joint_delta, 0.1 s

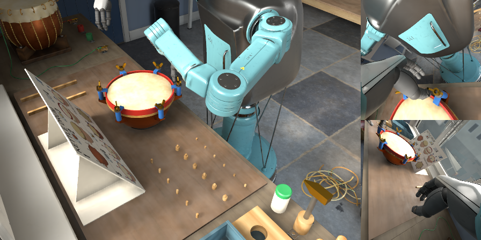R joints 95 77 -67 107 106 -70 -23, 502 -330 211, 0 0 -100, 62 78 0, 26, tips 15 26 125, 24 67 126, 6 67 125. L joints 96 36 -75 118 119 -80 -54, 352 70 171, 0 0 -100, 72 70 0, 41, tips 14 -18 125, 24 -73 126, 7 -73 126. Torso joints 188. Base. Camera 727 934 790, -30 -68 -67, -91 41 -1

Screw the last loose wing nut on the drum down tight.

R499500500500500501500501t500500500i500500500m499500501 L500508497534498516521494t501494499i500500500m500500500 B500500500
